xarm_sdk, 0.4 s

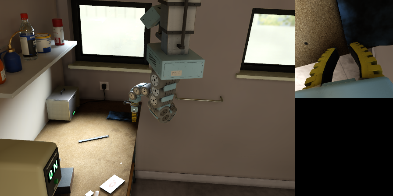R 562 77 30, 0 0 -100, 95 -32 0, 27. Base. Camera -1181 421 1085, 87 -22 -44, -23 -97 4
arm.set_servo_cartesian([562.2, 76.9, 29.9, 179.8, 0.1, 71.3])
arm.set_gripper_position(249)
base.move(0.0, 0.0, 0.0)

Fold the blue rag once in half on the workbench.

arm.set_servo_cartesian([552.5, 79.5, 54.9, 180.0, 0.1, 71.4])
arm.set_gripper_position(240)
base.move(-0.1, 0.1, 0.0)
